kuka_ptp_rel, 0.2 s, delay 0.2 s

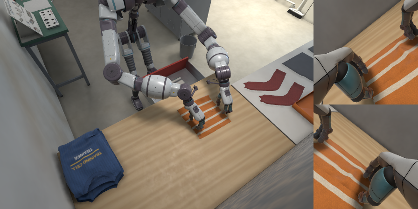R joints 83 24 -72 76 36 -62 48, 890 -32 848, 2 0 -100, 99 13 2, 45, tips 21 25 154, 30 91 154, 6 91 155. L joints 68 29 -44 79 33 -65 26, 890 191 849, 2 0 -100, -99 11 -1, 45, tips 21 -25 153, 30 -91 154, 6 -91 154. Torso joints 490. Base. Camera 1301 -560 1971, -49 28 -83, 50 87 0

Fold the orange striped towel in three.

R: PTP_REL {A1 -0.11, A2 0.66, A3 0.28, A4 2.31, A5 -0.68, A6 -1.40, A7 1.20}
L: PTP_REL {A1 -0.38, A2 0.53, A3 0.23, A4 2.30, A5 -0.45, A6 -1.44, A7 1.23}
